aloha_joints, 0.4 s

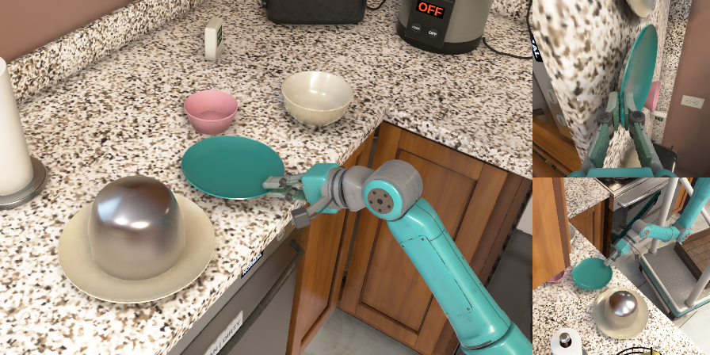R joints -7 7 122 7 -67 84, 923 107 926, 86 22 -47, 45 12 88, 4. Camera 360 683 1654, 54 -53 -66, -66 -75 6
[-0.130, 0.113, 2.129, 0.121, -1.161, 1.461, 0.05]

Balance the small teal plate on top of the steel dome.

[-0.230, 0.211, 2.186, 0.010, -1.295, 1.535, 0.00]
